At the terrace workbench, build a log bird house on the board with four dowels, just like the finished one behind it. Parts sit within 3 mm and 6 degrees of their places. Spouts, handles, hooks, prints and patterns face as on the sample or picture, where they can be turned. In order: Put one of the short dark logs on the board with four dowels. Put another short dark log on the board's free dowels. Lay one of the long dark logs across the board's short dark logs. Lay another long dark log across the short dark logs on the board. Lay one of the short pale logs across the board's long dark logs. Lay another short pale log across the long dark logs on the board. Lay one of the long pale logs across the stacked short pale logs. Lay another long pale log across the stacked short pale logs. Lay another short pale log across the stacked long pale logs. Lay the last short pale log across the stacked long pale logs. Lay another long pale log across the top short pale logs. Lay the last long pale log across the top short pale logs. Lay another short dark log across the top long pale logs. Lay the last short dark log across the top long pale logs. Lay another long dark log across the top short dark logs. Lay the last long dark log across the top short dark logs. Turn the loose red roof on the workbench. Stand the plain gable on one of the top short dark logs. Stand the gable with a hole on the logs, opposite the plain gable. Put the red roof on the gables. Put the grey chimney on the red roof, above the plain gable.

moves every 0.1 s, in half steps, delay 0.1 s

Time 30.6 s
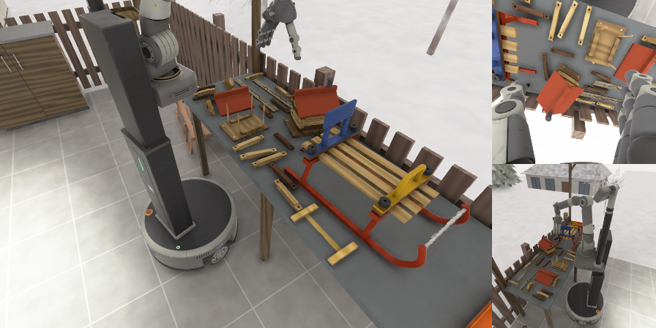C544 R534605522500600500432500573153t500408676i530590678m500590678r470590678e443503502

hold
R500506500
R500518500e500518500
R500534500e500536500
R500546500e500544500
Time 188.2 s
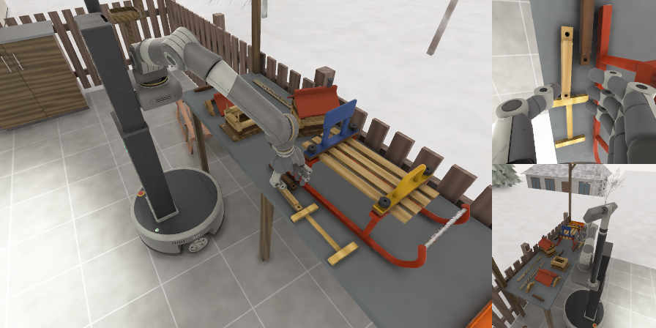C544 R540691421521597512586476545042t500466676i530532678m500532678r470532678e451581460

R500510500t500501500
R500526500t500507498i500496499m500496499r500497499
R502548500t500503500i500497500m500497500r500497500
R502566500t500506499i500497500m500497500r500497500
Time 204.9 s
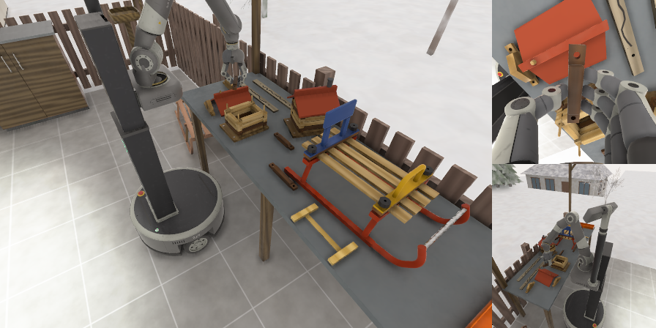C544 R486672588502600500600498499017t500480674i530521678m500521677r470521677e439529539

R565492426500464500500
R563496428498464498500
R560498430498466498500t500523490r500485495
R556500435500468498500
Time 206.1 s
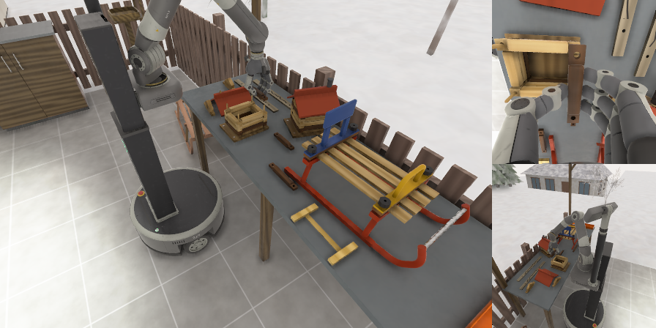C544 R514671556503600502586496551017t500480674i530521678m500521677r470521677e448535518

hold
R498508500
R498520500
R500532500
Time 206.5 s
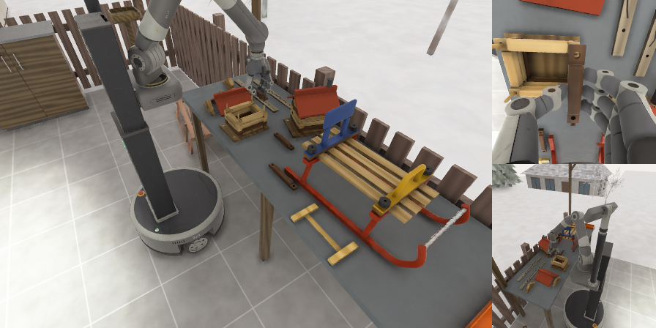C544 R514671556503600502586496551017t500480674i530521678m500521677r470521677e448535519

R502538500500498500500
R500538500
R500536502500500500500
R500540502
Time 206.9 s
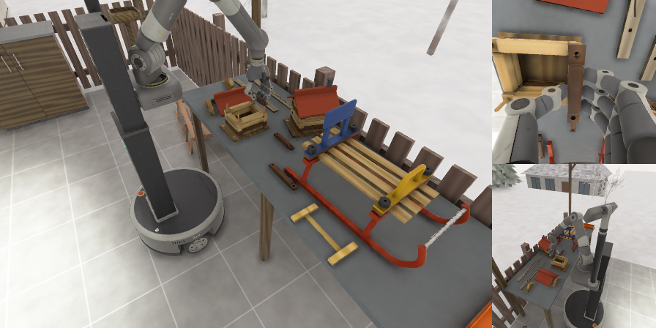C544 R514679556503600502586496551017t500480674i530521678m500521677r470521677e453539519

R502544500
R502536500
R502522500
hold
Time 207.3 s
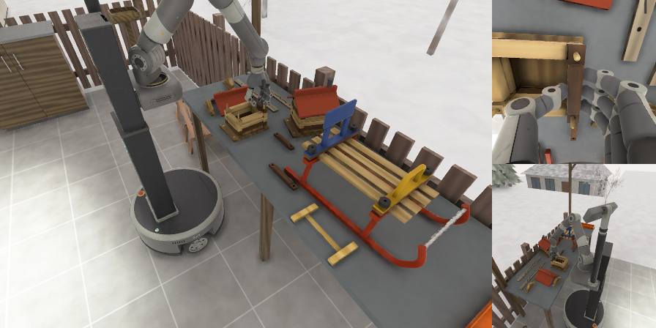C544 R514688556502600502586497551017t500480675i530520678m500521677r470521677e459543520

hold
R502502500
hold
Rt500518493i500489496m500490497r500490497
Rt500506498i500496499m500496499r500496499
Rt500499500i500501500m500501500r500501500
Rt500498500i500502500m500502500r500502500
Rt500497500i500504500m500504500r500504500
R500502500
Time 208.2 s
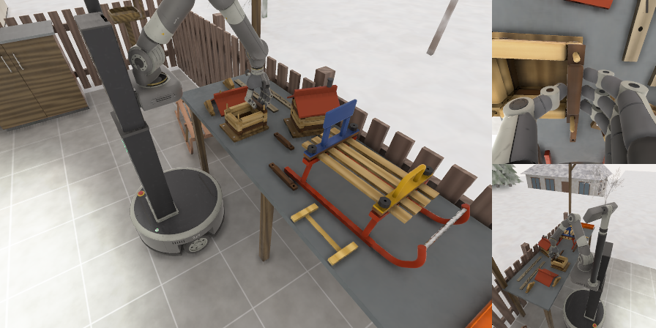C544 R514689556503600502586496551022t500477675i530522678m500522678r470522678e459544520

Rm500502500r500502500
hold
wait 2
R500490500t500493500i500507500m500506500r500506500
R500478498t500492500m500507500r500507500
